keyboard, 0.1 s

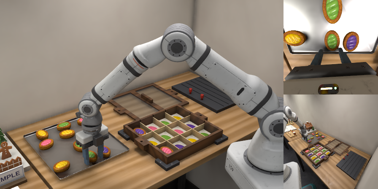R -167 839 1113, 0 100 -1, 74 0 67, 51. Base. Camera 869, 1 46 89, 100 -1 0

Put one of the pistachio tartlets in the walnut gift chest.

> a2 f1
